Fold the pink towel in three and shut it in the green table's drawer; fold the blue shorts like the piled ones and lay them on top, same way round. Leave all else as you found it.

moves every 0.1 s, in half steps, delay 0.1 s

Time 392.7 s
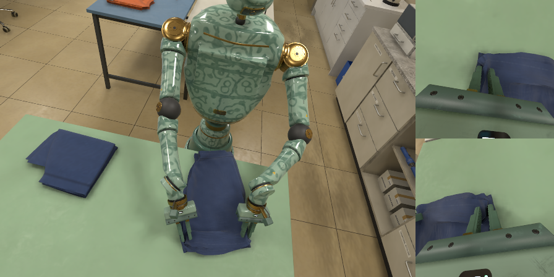C547 R513731338530572438405518476016e487667440 L569732345491590457401489498016e618670424

hold
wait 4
R499498502
hold
hold
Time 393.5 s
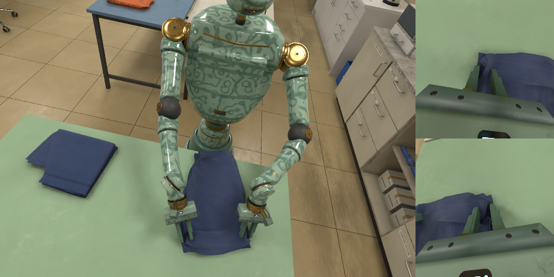C547 R513731338530572438405518476024e487667440 L569732345491590457401489498025e618670424

R501498502 L501498502
R497488505 L504488505
R492478509500500500503 L506478507500500500503
R487472512 L507472508
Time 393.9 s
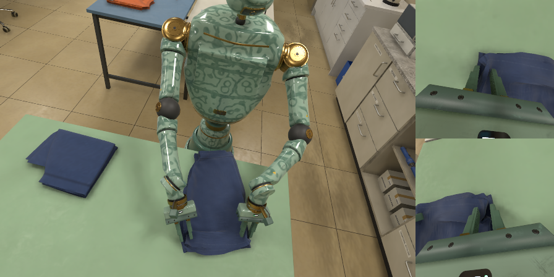C547 R513730338530572438405518476024e485669441 L569731345491590457401489498025e619670424

R489470514 L507472508
R489472512 L509472508
R487470514502500499503 L509470508501500502503
R480458525504504501500 L506462515
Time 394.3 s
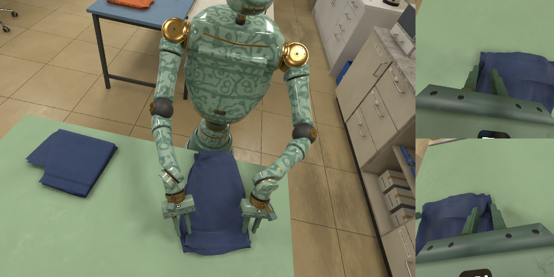C547 R510724341530572438405518476027e479674445 L571725347491590457401489498028e623669425

R472446540507510504500e454518526 L507452523
R466440548509512508500 L506446527
R466438548509512508505 L506444527500500500505
R465438546510512507500 L508446527e529482500
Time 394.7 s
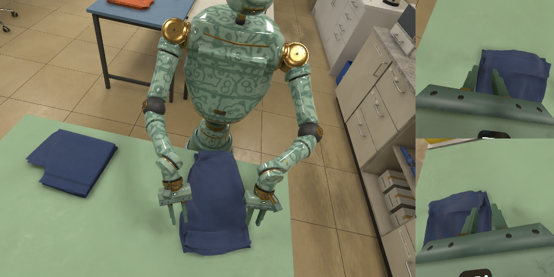C547 R505713348524576440403516482030e470677450 L572716351490590457401488498031e629668426

R465440546510512507500 L508448527e527480498
R465438546510512507500 L506448527e524482497
R467438545510512505505 L506446527500500500505
R467438545510512507500 L508446527
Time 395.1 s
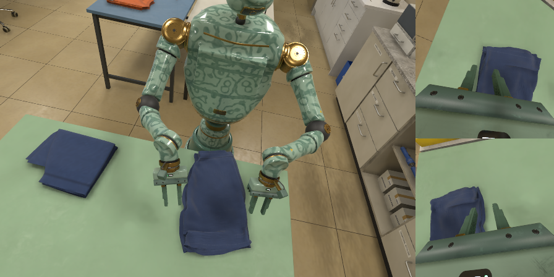C547 R498700358515581443401512492035e464678453 L574704357490590457401488498036e635664426

R469442543510512507500 L507450525
R479464527 L505468515
R492486509
hold
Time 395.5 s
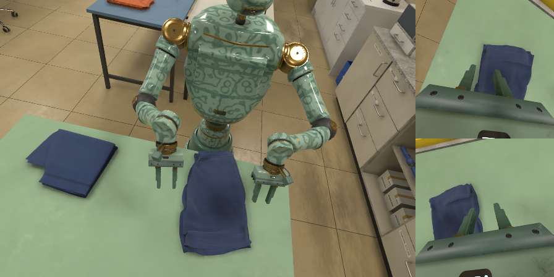C547 R492689367507585447400509500040e460677453 L575695362490590457401488498041e639661425

R502500499 L500500500
hold
hold
R502500501
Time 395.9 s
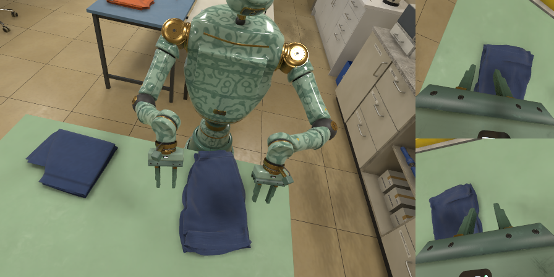C547 R492689367507585448400509500040e461677453 L575695362490590457401488498041e639661425

L501498502
hold
hold
hold
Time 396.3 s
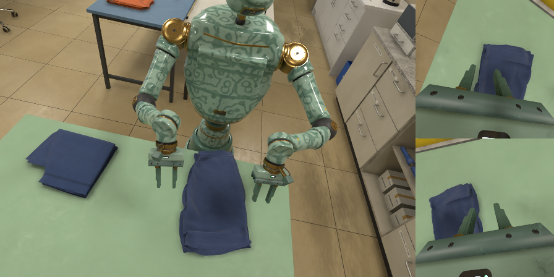C547 R492689367507585448400509500040e461677453 L575694362490590457401488498041e639661425

B497501500
B489504500
B476507500
R504494507 B464511500
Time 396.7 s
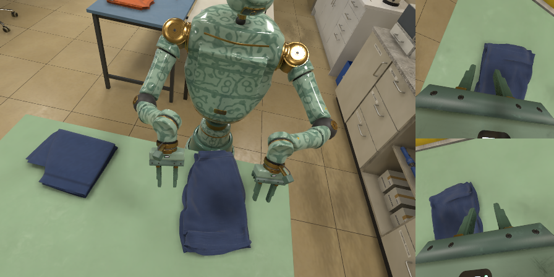C547 R493690369508585448400509500040e462677455 L576695364490590457401488498041e640661427

L502494508 B454514500
B447517500
B442518500
B441518500
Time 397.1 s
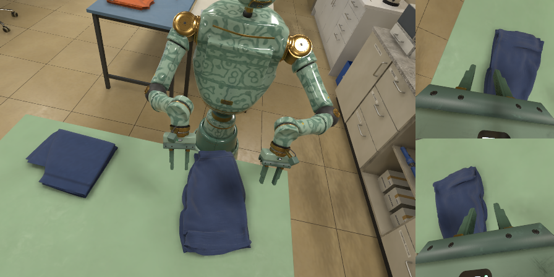C547 R503689389508585448400509500040e470677473 L586694384490590457401488498041e649661445

B442518501
B445517500
B451515500
B461512500
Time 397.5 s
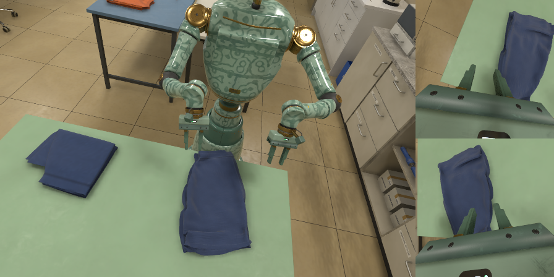C547 R514689413507585448400508500040e482677496 L597694408490590457401488498041e660661468

B472509500
B484505500
hold
hold
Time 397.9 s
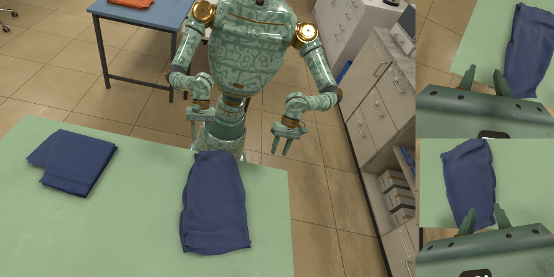C547 R519689423507585448400508500040e488677508 L602694418490590457401488498041e666661481

hold
hold
hold
hold
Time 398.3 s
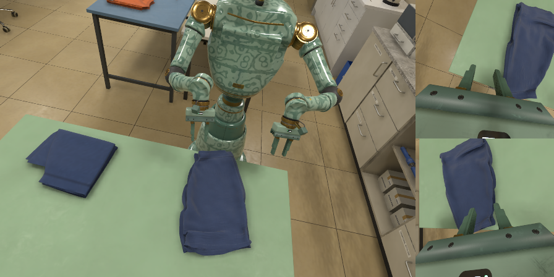C547 R519689422507585448400509500040e488677508 L602694417490590457401488498041e666661481

hold
R498504513496490507500 L487504514495508491500
R495508526490482515503 L477508528491516482500
R495508533487478520500 L470512534489518478500
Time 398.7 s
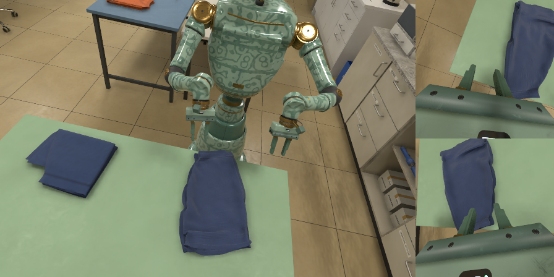C547 R519690424507584446400505495041e487677509 L601695419492589455400492503041e666661481

R495510533487476520500 L470512532489518478503
R494510531489478520500 L474512531490518480500
R494510531489478520500 L472512531490518480500
R496510530489478520500 L472512533489518478500
